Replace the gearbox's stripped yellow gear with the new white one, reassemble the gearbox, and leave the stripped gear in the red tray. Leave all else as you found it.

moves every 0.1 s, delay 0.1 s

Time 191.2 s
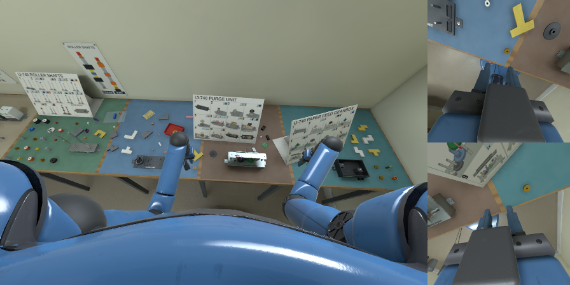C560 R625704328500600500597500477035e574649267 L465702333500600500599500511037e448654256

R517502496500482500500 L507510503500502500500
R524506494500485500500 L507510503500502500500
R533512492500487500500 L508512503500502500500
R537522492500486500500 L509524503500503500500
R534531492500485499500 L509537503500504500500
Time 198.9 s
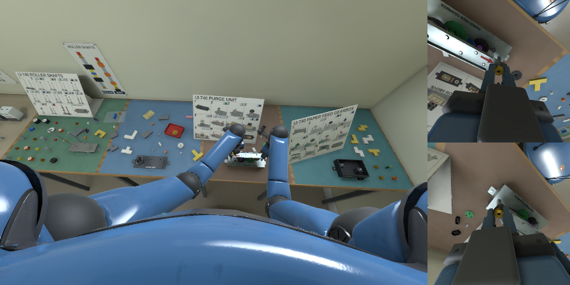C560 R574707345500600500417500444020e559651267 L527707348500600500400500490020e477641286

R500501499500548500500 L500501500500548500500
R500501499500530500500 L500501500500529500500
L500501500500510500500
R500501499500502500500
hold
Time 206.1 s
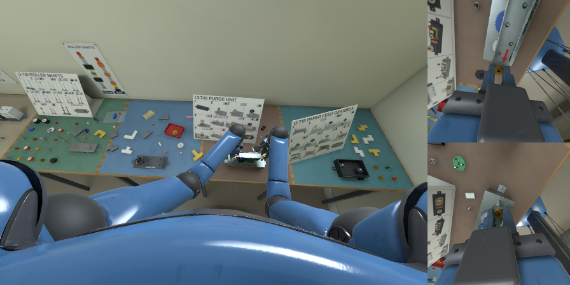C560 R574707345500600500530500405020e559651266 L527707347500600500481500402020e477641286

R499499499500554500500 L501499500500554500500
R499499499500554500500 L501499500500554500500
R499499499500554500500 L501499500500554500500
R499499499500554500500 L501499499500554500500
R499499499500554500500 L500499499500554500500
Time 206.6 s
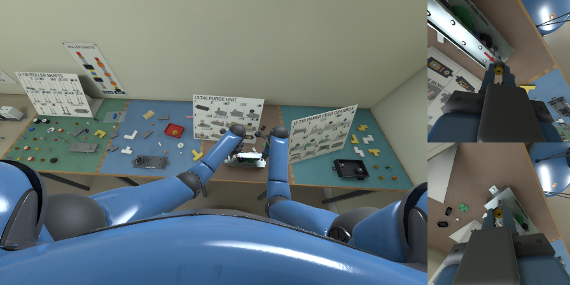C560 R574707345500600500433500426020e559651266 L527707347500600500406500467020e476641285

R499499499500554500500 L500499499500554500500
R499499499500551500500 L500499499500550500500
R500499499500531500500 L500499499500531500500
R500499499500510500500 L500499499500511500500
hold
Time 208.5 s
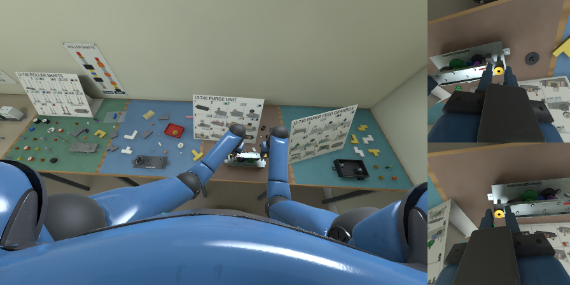C560 R574707345500600500401500489028e559651266 L527707347500600501407500537028e476641285

R500499500500451500500 L500499499500451500500
R500499500500446500500 L500499499500447500500
R500499499500446500500 L500499500500446500500
R500500499500446500500 L500500500500446500500
R500500500500446500500 L500500500500446500500
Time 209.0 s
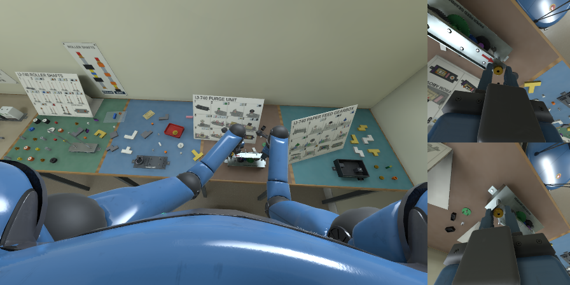C560 R574707345500600500455500410028e559651266 L527706347500600500419500442028e476641286

R500499500500446500500 L500500500500446499500
R500499500500446500500 L500499500500446499500
R500500500500446500500 L500499500500446500500
R500500500500446500500 L500499500500446500500
R500499500500446500500 L500500499500446500500
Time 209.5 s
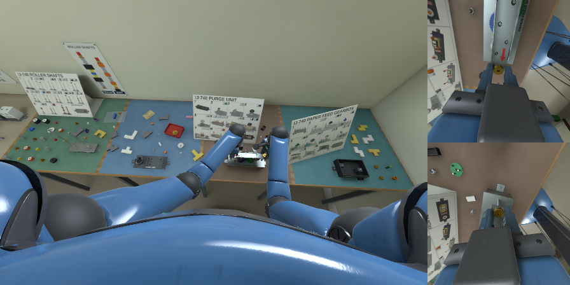C560 R574707345500600500555500416028e559651266 L527706347500600500509500400028e476641286

R500499500500446500500 L500500499500446500500
R500500500500446500500 L500500500500446500500
R500500500500446500500 L500499500500446500500
R500499500500445500500 L500499500500446499500
R500499499500446500500 L500500500500446499500
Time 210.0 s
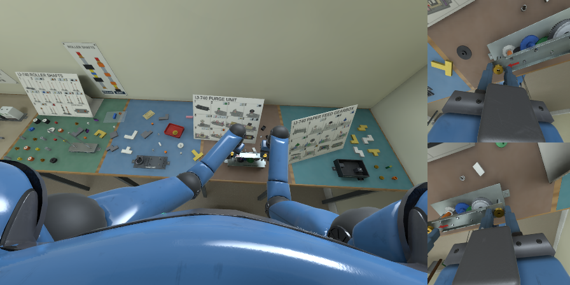C560 R574707345500600500600500506028e559651266 L527706347500600500590500457028e476641285

R500500499500446500500 L500500500500446500500
R500500500500446499500 L500499500500446500500
R500499500500446499500 L500499500500446500500
R500499500500446500500 L500500500500446500500
R500500500500446500500 L500500500500446500500
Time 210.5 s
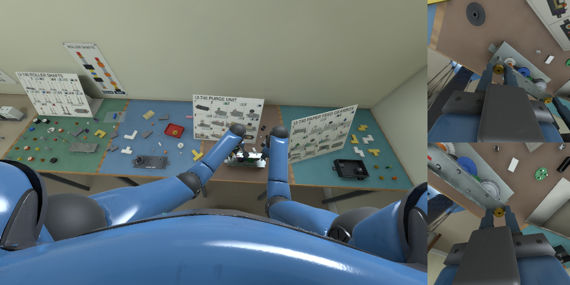C560 R574707345500600500546500589028e559651266 L527706347500600500582500557028e477641286

R500500500500446500500 L500500499500446499500
R499500500500446500500 L500499500500446499500
R500499500500446500500 L499499500500446500500
R500499500500446500500 L500499500500446500500
R500499500500446500500 L500500499500446500500
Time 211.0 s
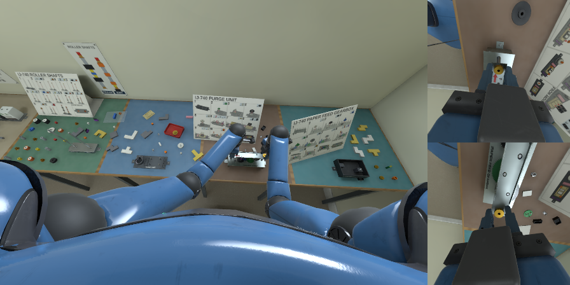C560 R574706345500600500446500584028e559651266 L527706347500600500493500600028e476641286

R500500499500446500500 L500500499500446500500
R500500499500458500500 L500500500500458500500
R500500500500480500500 L500499500500480500500
hold
L500500500
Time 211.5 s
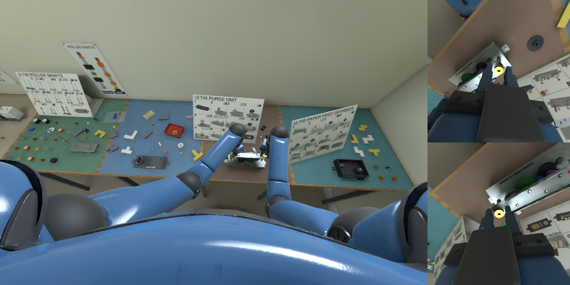C560 R574707345500600500408500540028e559651266 L527706347500600500438500578028e476641286

R500499500500500500472 L500500500500501500472
hold
hold
hold
R500500499
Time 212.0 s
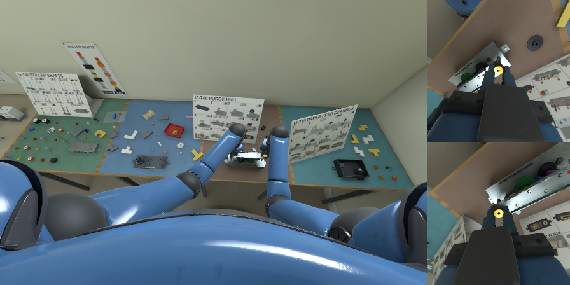C560 R574706345500600500408500540020e559651266 L527706347500600500439500579020e476641286

hold
R500500499500513500500 L500500499500512500500
R500500499500535500500 L500500499500534500500
R500500499500549500500 L500500499500549500500
R500500499500554500500 L500500499500554500500
R500500499500554500500 L500500499500554500500
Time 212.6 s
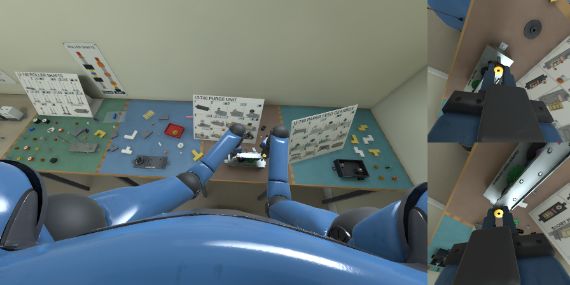C560 R574706345500600500443500582020e559651266 L527706347500600500489500599020e476641285

R500500499500554500500 L500500499500554500500
R500500499500554500500 L500500499500554500500
R500500499500554500500 L500500499500554500500
R500500499500555500500 L500500499500555500500
R500500499500554500500 L500500499500554500500
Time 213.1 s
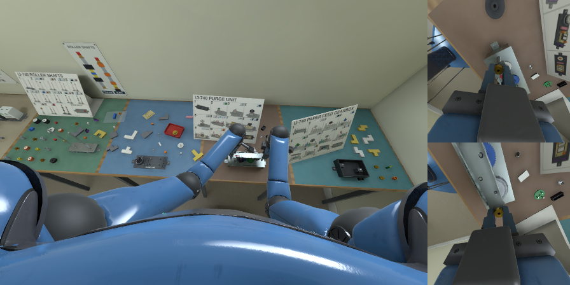C560 R574706345500600500533500594020e559651266 L527706347500600500574500568020e476641285

R500500499500554500500 L500500499500554500500
R500500499500554500500 L500500499500554500500
R500500499500554500500 L500500499500554500500
R500500499500554500500 L500500499500554500500
R500500499500554500500 L500500499500554500500
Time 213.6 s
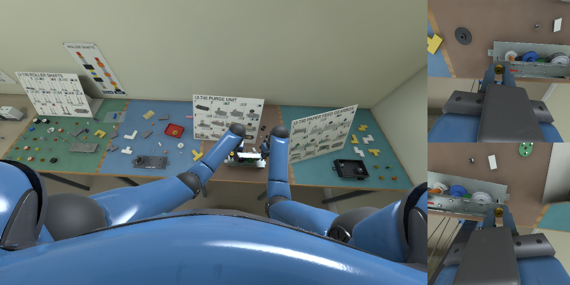C560 R574706345500600500600500509020e559651266 L527706347500600500592500461020e476641285

R500500499500554500500 L500500499500555500500
R500500499500554500500 L500500499500555500500
R500500499500554500500 L500499499500554500500
R500500499500555500500 L500499499500554500500
R499500499500555500500 L500499499500554500500
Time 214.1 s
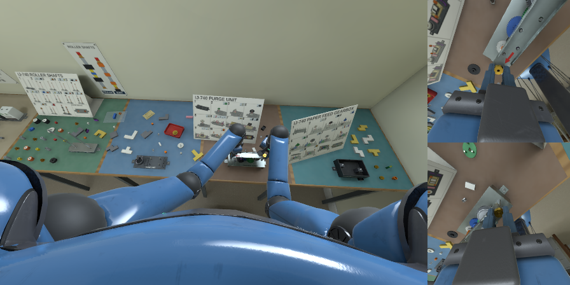C560 R574706345500600500566500425020e559651266 L527706347500600500522500402020e476641285

R499500499500554500500 L500499499500554500500
R499500499500554500500 L500499499500554500500
R499499499500554500500 L500499499500554500500
R500499499500554500500 L500499499500554500500
R500499499501554500500 L500499499500555500500
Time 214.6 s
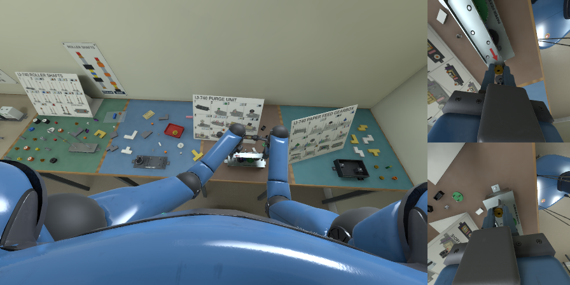C560 R574707344500600500459500409020e558651266 L527706347500600500421500439020e476641285

R499499499501554500500 L500499499500555500500
R499499499500555500500 L500499499500554500500
R500499499500554500500 L500499499500554500500
R500499499500541500500 L500499499500542500500
R500499499500520500500 L500499499500520500500
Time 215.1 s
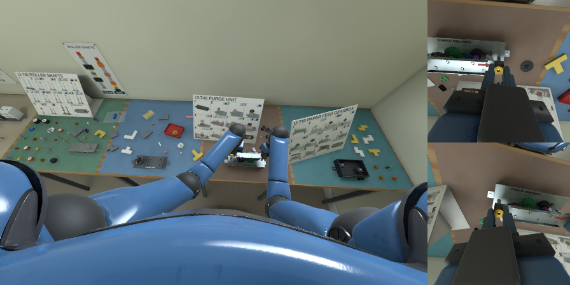C560 R574707344500600500401500487020e559651266 L527706347500600500407500536020e476641285

hold
hold
R500499499500500500510 L500499499500499500510
R500499499500500500508 L500499499500499500508
hold
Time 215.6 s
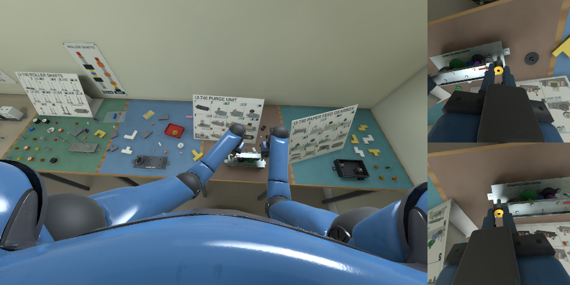C560 R574707344500600500400500497020e559651266 L527706347500600500410500545020e476641285

hold
hold
hold
hold
hold
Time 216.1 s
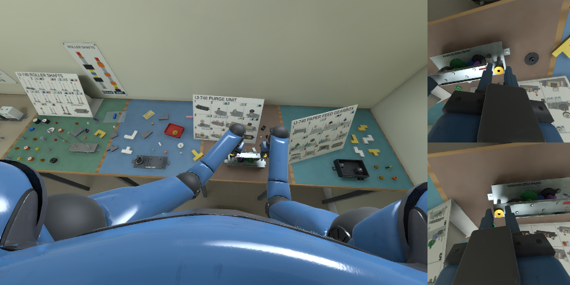C560 R574706345500600500400500497028e559651266 L527706347500600500410500544028e476641286

R499500500500496500500 L500500500500497500500
R499500501500477500500 L500500500500477500500
R500500500500456500500 L500500500500456500500
R500500500500447500500 L500500500500448500500
R500500500500446500500 L500500500500446500500
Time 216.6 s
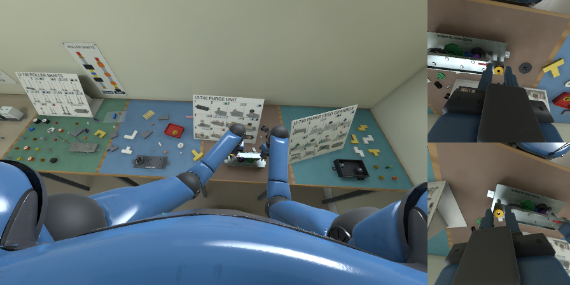C560 R574707344500600500417500444028e559651266 L527706347500600500400500491028e476641286

R500499500500446500500 L500500500500446500500
R500499500500446500500 L500500500500446500500
R500500500500446500500 L500500500500446500500
R500500500500446500500 L500500500500446500500
R500500499500446500500 L500500500500445500500
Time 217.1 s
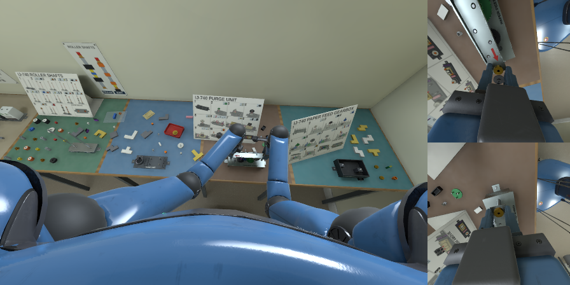C560 R574707345500600500506500400028e559651266 L527706347500600500458500409028e476641286

R500500499500446500500 L500500499500445500500
R500500500500446500500 L500500499500446500500
R500500500500446500500 L499500500500446500500
R500500500500445500500 L499500500500446500500
R500500500500445500500 L500500500500446500500
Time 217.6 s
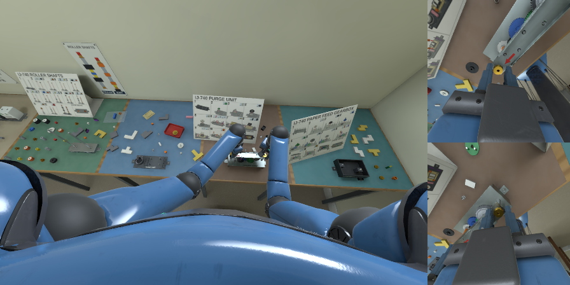C560 R574707345500600500589500455028e559651266 L527707347500600500557500418028e476641286

R500499500500446500500 L500499500500446500500
R500499500500446500500 L500499500500446500500
R500500500500446500500 L500500500500446500500
R500500500500446500500 L500500500500446500500
R500500500500446499500 L500500500500446500500
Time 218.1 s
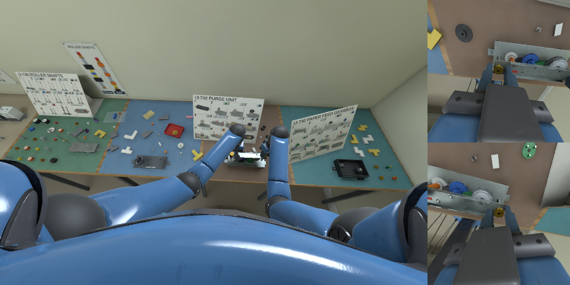C560 R574707345500600500584500555028e559651266 L527707347500600500600500508028e477641286

R500500499500446499500 L500500500500445500500
R499500499500446500500 L500500500500445500500
R500499500500446500500 L500500499500446500500
R500500500500446500500 L500500499501446500500
R500500500500445500500 L500500500501446500500
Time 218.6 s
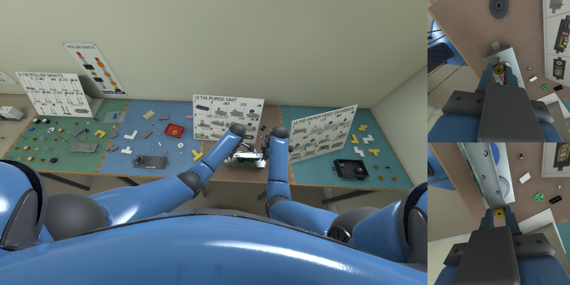C560 R574707345500600500495500600028e559651266 L527707347500600500543500590028e477641286

R500500500500445500500 L500500500500446499500
R500499500500450500500 L500500500500450499500
R500499500500469500500 L500500500500469500500
hold
L500499499500499500500
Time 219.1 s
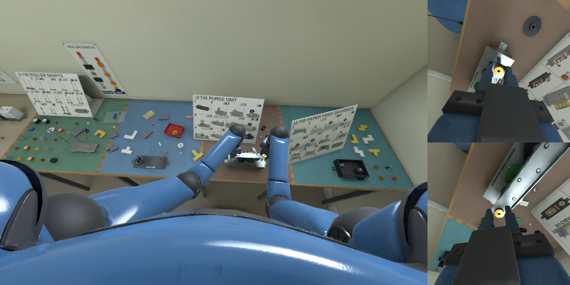C560 R574707345500600500432500573028e559651266 L527707347500600500475500597028e477641286

R500500499500500500472 L500500499500500500472
L500500500
hold
hold
hold
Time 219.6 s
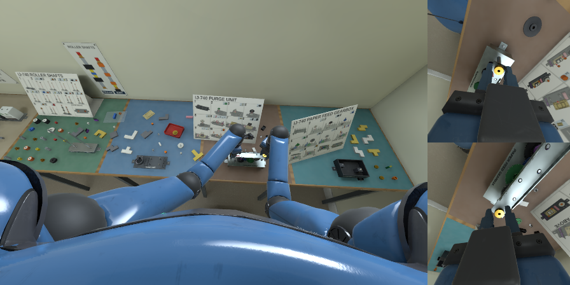C560 R574707345500600500432500573021e559651266 L527707347500600500475500597021e477641286

hold
R500500500500504500500 L500500499500504500500
R500500500500523500500 L500500499500523500500
R500500500500544500500 L500500499500544500500
R500500500500553500500 L500500499500553500500
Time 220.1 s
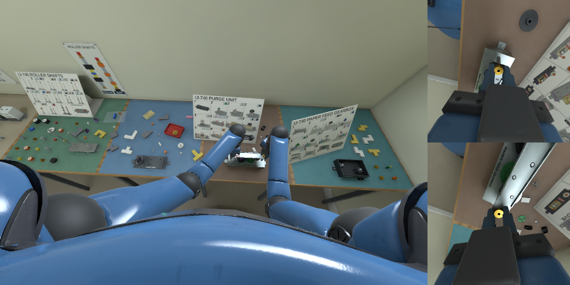C560 R574707345500600500461500592020e559651266 L527707347500600500510500599020e477641286

R500500499500554500500 L500500499500554500500
R500500499500554500500 L500500499500554500500
R500500499500554500500 L500500499500554500500
R500500499500554500500 L500500499500554500500
R500500499500554500500 L500500499500554500500
